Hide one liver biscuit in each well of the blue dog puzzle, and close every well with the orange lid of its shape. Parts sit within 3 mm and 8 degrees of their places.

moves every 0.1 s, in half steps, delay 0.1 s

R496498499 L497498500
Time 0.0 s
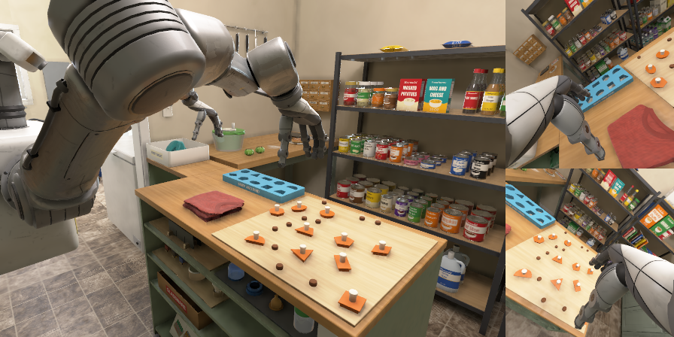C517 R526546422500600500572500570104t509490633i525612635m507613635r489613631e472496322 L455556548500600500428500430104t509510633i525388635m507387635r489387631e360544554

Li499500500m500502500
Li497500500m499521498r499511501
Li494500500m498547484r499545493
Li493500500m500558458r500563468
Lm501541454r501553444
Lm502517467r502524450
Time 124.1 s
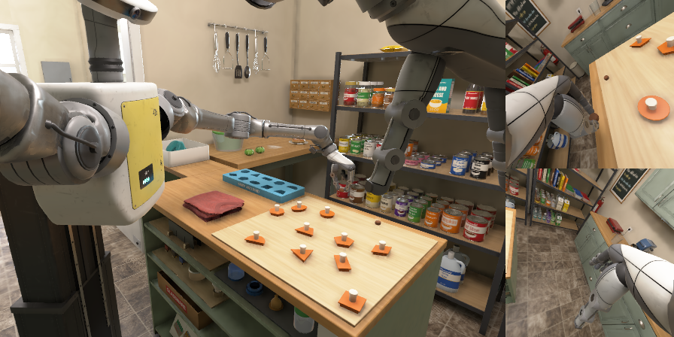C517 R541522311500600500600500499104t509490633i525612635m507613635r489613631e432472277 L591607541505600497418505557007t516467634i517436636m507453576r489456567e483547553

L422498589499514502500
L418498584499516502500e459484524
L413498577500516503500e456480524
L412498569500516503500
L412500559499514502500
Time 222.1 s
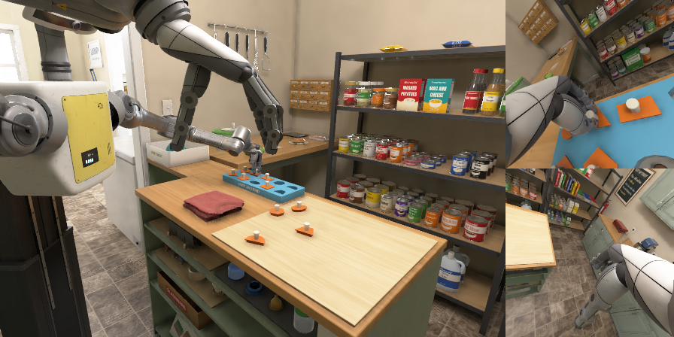C517 R490522349500600500600500498104t509490633i525612635m507613635r489613631e381472316 L504616624501600507450506413008t516463634i525440635m506439636r489453560e401557603

Lt497493498m500503498
Lt497493498
Lt497492497m500504498
L498498499t499496499i499503499m500502499
Lt500500501i500500501m500500501
L498496499t500501500i500499500
Lm500499500
L498494499t500501499i500499499m500499499
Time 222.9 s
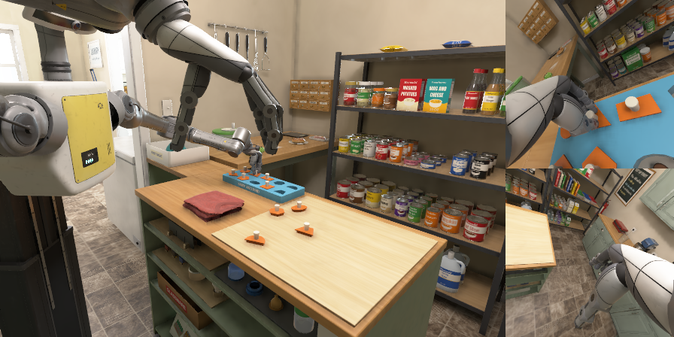C517 R490522349500600500600500498104t509490633i525612635m507613635r489613631e381472316 L504616624501600507450506413010t516464635i526438636m506438636r489453560e401557603

Li500498500m500498500
L497490500t499505500i500494500m500494500
L497484500t499508500i500490500m500490500r500502505
L498474499t498510500i500488500m500488500
L498464499t499508500i500490500m500491500r500501506
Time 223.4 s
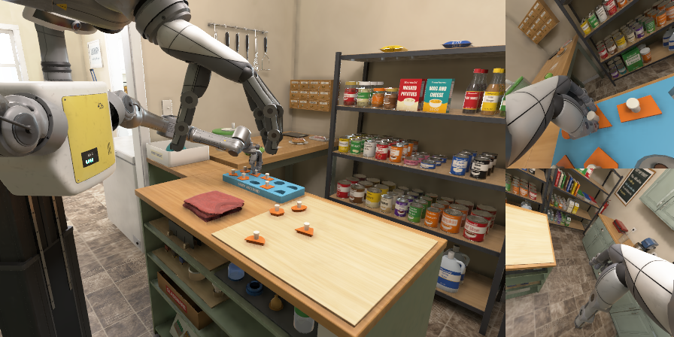C517 R490522349500600500600500498104t509490633i525612635m507613635r489613631e381472316 L504615624501600507450506413021t515469634i526432635m506432635r489454561e401556603

L504464491500504500500t499504500r500501506
L518478476500510500500r500501505
L536490457499516502500r500501504e529502492
L550494438499518502500r500501502e544510486
L560492425498522499500e550516481
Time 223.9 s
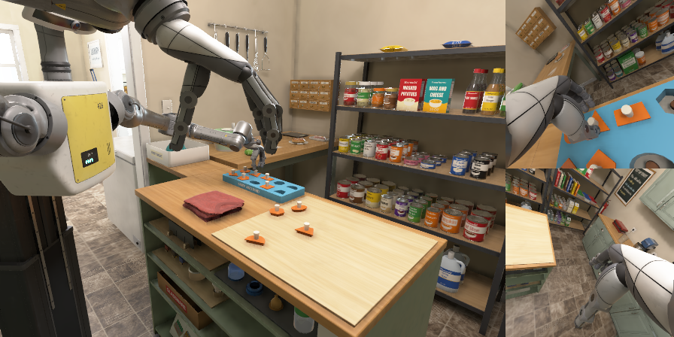C517 R490522349500600500600500498104t509490633i525612635m507613635r489613631e381472316 L508609619501600506445506417038t514477634i526422635m506423635r489456570e404554603

L564494413498524499500e555522474
L563492407498526499500
L559496404497530500500
L555496401497534500500
L552496399497536500500
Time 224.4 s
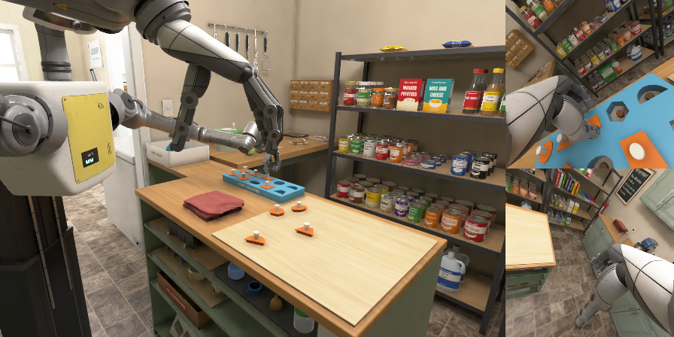C517 R490522349500600500600500498104t509490633i525612635m507613635r489613631e381472316 L524608597502600505428505431038t514477634i526422635m506423635r489457571e417559597

L549498399497538500500
L545498398497538500500e546506473
L542498396497538500500
L539496394497538500500
L533498394497538500500
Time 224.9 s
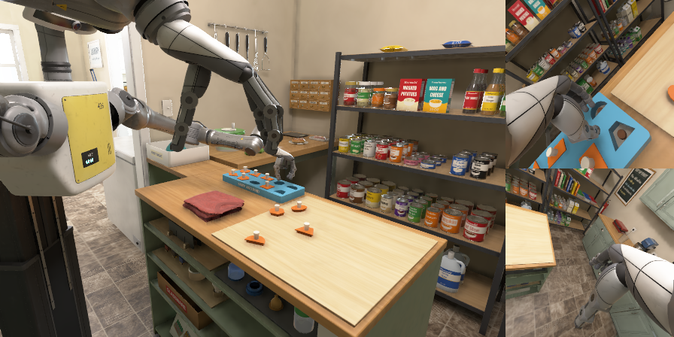C517 R490522349500600500600500498104t509490633i525612635m507613635r489613631e381472316 L537608570502600503409503459038t514477634i526422635m506423635r489457571e429561589

L527498399497536500500
L523498407497532500500
L519498416499530502500
L514498425499526502500e533498473
L510500435497522500500e527496478
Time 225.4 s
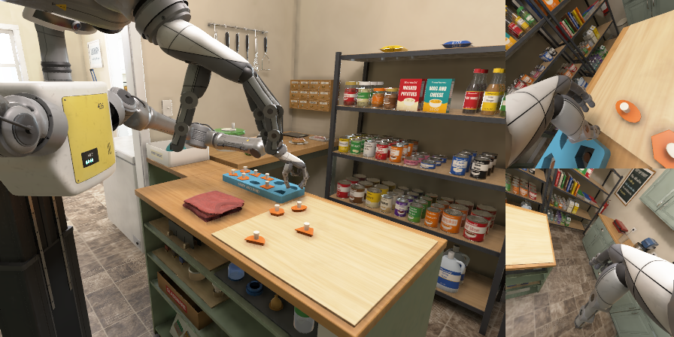C517 R490522349500600500600500498104t509490633i525612635m507613635r489613631e381472316 L545608544501600501401501489038t514477634i526422635m506423635r489457571e439563581

L507500445497520500500
L504502455500520500500
L502506468500514500500
L499512484
L500512497497502500500
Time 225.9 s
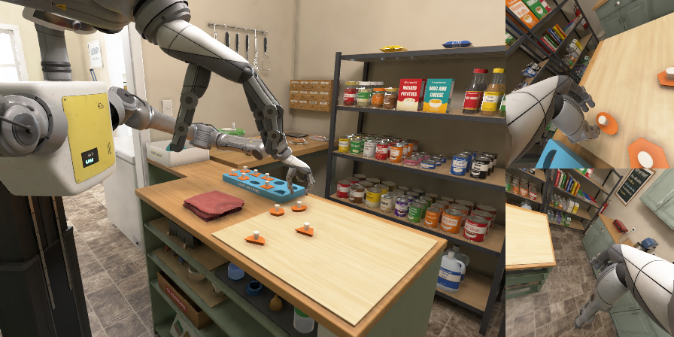C517 R490522349500600500600500498104t509490633i525612635m507613635r489613631e381472316 L547609530500600501400500507038t514477634i526422635m506423635r489457571e444563576

hold
hold
hold
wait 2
L496500502
hold
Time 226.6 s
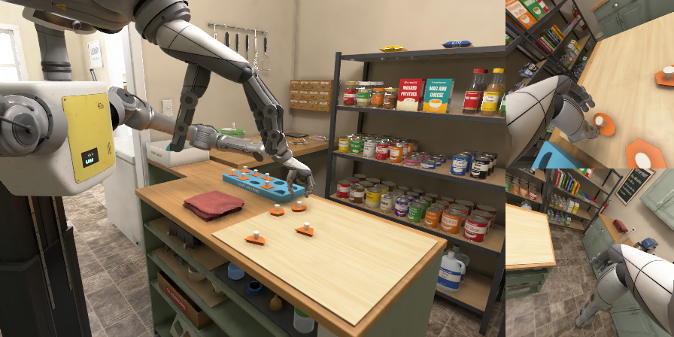C517 R490522349500600500600500498104t509490633i525612635m507613635r489613631e381472316 L547611530500600500400500508038t514477634i526422635m506423635r489457571e444564576

hold
hold
L497520500t500497500i500503500m500504500
L498540503501500498500t501496500i500505500m500505500
L499548502t501496500m501505500
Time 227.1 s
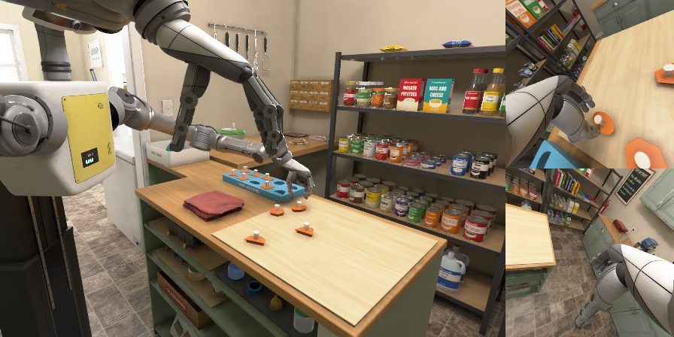C517 R490522348500600500600500498104t509490633i525612635m507613635r489613631e381472316 L547614530500600500400500508035t514475634i526424635m506425636r489457571e444564576

L499538502t501496500i500505500m501505500
L497524500i500505500m500505500
L497510500t500497500i500505500m500505500
Lt501497500i500505500m500506500
Lt501496500i500505500m500505500
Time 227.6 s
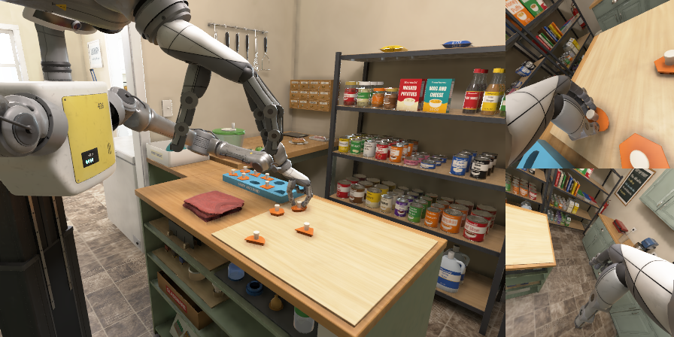C517 R490522349500600500600500498104t509490633i525612635m507613635r489613631e381472316 L547621530500600500400500508022t515470634i526432635m507433636r489457571e442569574

Li500505500m500506500
Lt501496501i500505500m500506500
Li500505500m500506500
Lt501496500i500505500m500506500
Li500501499m500502499
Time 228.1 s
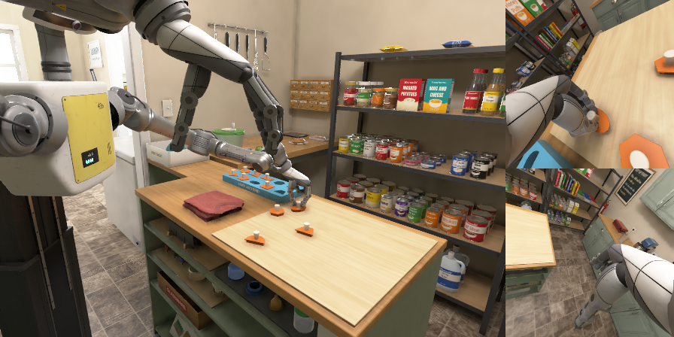C517 R490522349500600500600500498104t509490633i525612635m507613635r489613631e381472316 L547621530500600500400500508011t516466635i526438636m507441636r489457571e442569574

Lt501491498i499502499m499503498r500500499
L497496500t501487496i499504498m499504497r500500497
L497480500t501487496i499506498m499505497
L496458505500502500500t501488496i498508497m500506497r500500497
L493436520500514500500t501489497i498509497r500500497
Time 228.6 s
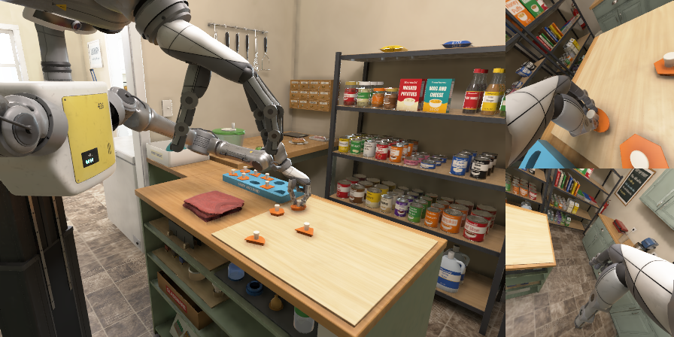C517 R490522349500600500600500498104t509490633i525612635m507613635r489613631e381472316 L547619530500600500400500508007t516463634i526438636m506442635r489457568e442568574

L485426539500526500500t500491497i498508497m500505498r500500497
L473436568498534499500t500490497r500500497
L461454591498536499500t501489497r500499497
L452476602498536499500t501488497r500499497
L448490604499536502500t500488497r500499497
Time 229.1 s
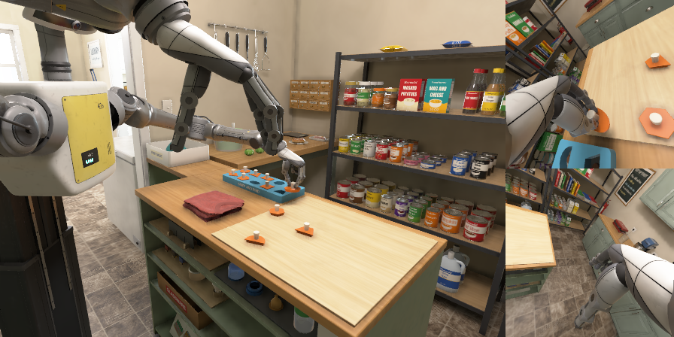C517 R490522349500600500600500498104t509490633i525612635m507613635r489613631e381472316 L541604545502600500406501533007t516464634i526439635m507443635r489456564e436555587

L442498602499538502500t500488496r500499498
L438498601498538499500t500488496r500499498
L433498597498540499500t500488496r500498499
L429498592499540502500t500489497i498508497
L428498584499540502500t500489497
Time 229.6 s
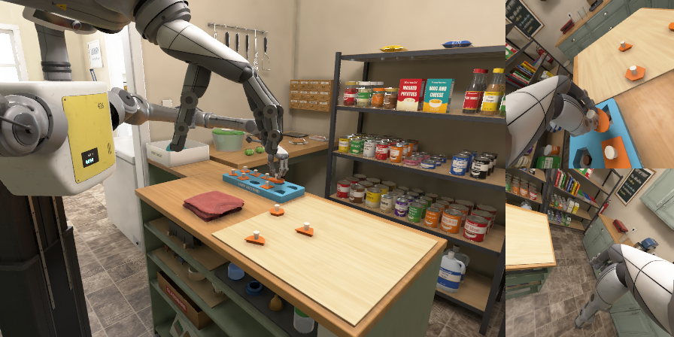C517 R490522349500600500600500498104t509490633i525612635m507613635r489613631e381472316 L526604571502600499422502563007t516463634i526438635m507443635r489454560e422544599

L429498576499540502500t500489497
L432500566499538502500t500488497
L436504557499538502500t500488497
L443510547499536502500t500488497
L452514539499536502500t500488496
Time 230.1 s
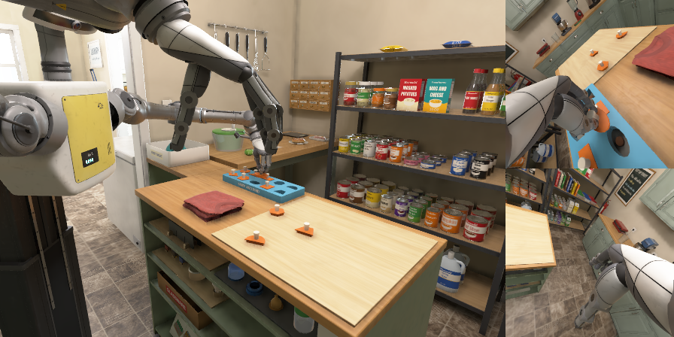C517 R490522349500600500600500498104t509490633i525612635m507613635r489613631e381472316 L509605589502600498448503585007t516463634i526438635m507443635r489453560e413541603

L464522528499536502500t500488496
L475524516499532502500t500488496
L486524509499520502500t499489497e521512489
L493520502t499489497m500504499
L496510499502502501500t499489497
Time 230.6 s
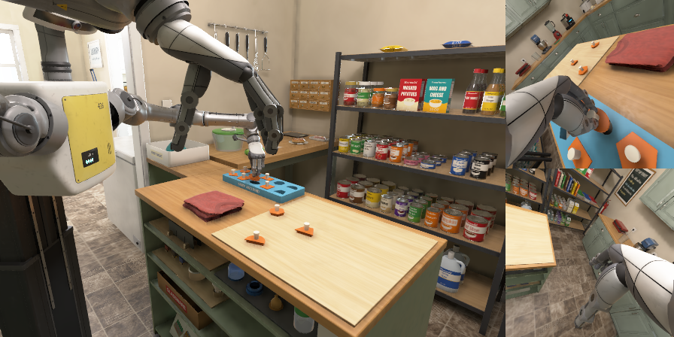C517 R490522349500600500600500498104t509490633i525612635m507613635r489613631e381472316 L503611594501600496470504595007t516463634i526438635m507443635r489453560e415544602

Lt499488496
Lt499488496
Lt499488497
Lt499489497
Lt499488497
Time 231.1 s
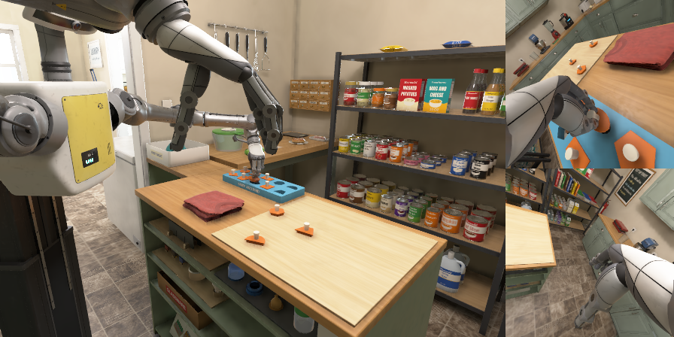C517 R490522349500600500600500498104t509490633i525612635m507613635r489613631e381472316 L503612594501600497471503596007t516464634i526438635m507443636r489453560e416544602

Lt499488497
L500496497t499488497
Lt499488496
Lt499488496
Lt499488496
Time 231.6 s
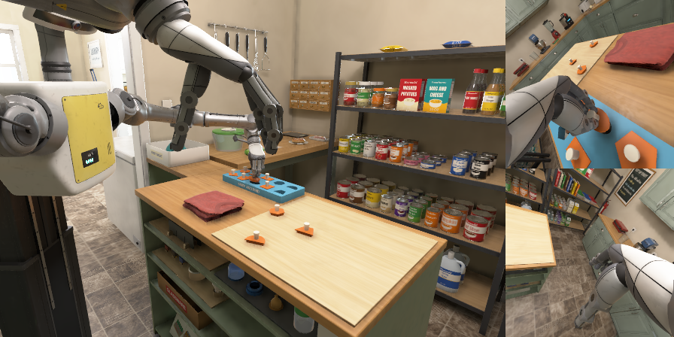C517 R490522349500600500600500498104t509490633i525612635m507613635r489613631e381472316 L503611594501600497471503596007t516463634i526438635m507443636r489453560e416544602

Lt499489497
L498502499500500497500t498489497
L500508500502498491500t498489497
L499512502500498490500t498488497
L497514500t498488497
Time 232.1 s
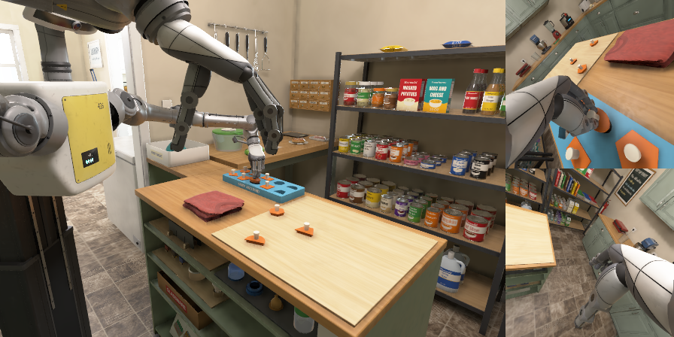C517 R490522349500600500600500498104t509490633i525612635m507613635r489613631e381472316 L503613594505600497470504595007t516464635i526438635m507443636r489453560e415545602

L498514499t498488496
L500516497t498488496
L498512499t498488496
Lt498489496
Lt498488496m500503498
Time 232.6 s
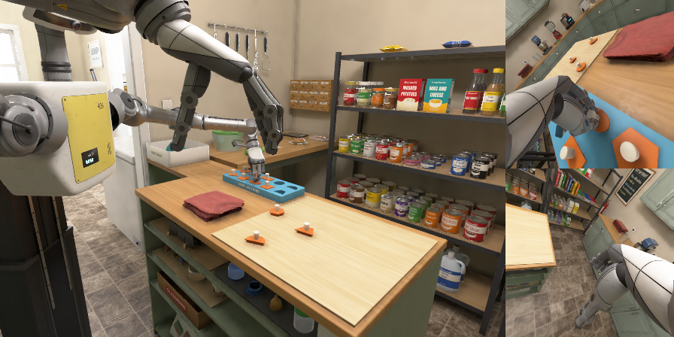C517 R490522349500600500600500498104t509490633i525612635m507613635r489613631e381472316 L504616594506600497470505595006t516463634i526438635m507443636r489453560e415547601

Lt498488496
Lt498488496
Lt499494498i499504499m500502499
Lt500501500i500501500m500501500
L498498499i500499500m500499500
L498496499t500501500
Li500499500m500498500
L497494500t500501500i500499500
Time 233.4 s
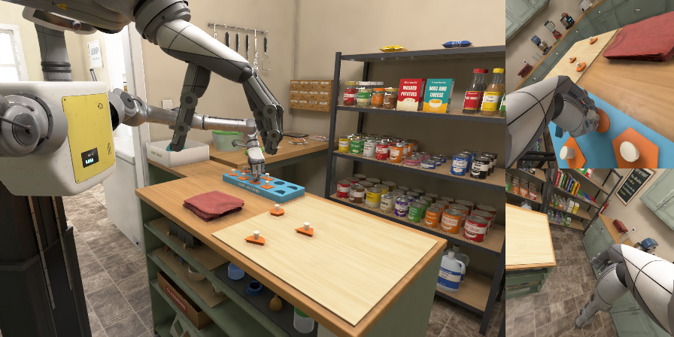C517 R490522349500600500600500498104t509490633i525612635m507613635r489613631e381472316 L503617594506600497470505595010t516466634i526437636m507442635r489453560e415547601

L496488499t499504500i500495500m500494501
L497482498t499507500i500491500m500488500r500502505
L497474498t498509500i500490500m500485500r500503507
L498464499t499509500i500490500m500486500r500503507
L501466488r500501506
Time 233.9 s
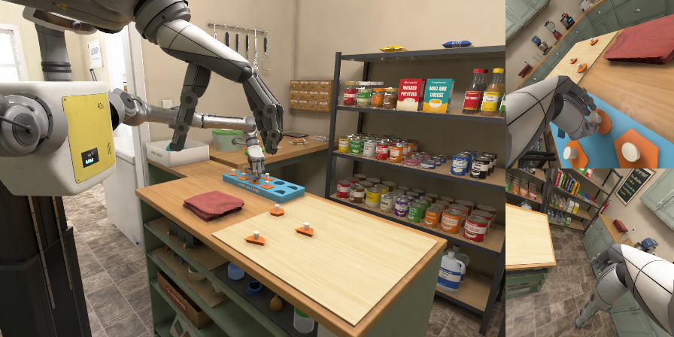C517 R490522349500600500600500498104t509490633i525612635m507613635r489613631e381472316 L503613594506600497470505595027t515472634i526428636m507431635r489455565e414546602

L506480472500498500500t500502500m500496500
L513492450t500499500
L519494426502496501500r500500501
L524492410502494501500e514500495
L527490399500492500500e520500493
